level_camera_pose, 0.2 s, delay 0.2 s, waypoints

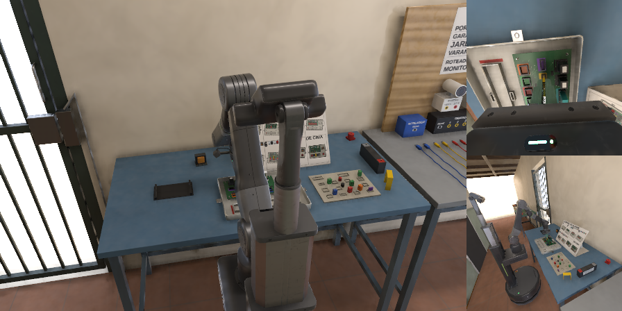R -5 895 1238, 0 100 0, -16 0 99, 4. Base. Camera 1771, -2 53 85, 100 3 0
R499724559500600500484500599004 B500500500

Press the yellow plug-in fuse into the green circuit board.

R499728559500600500485500599000 B500499500
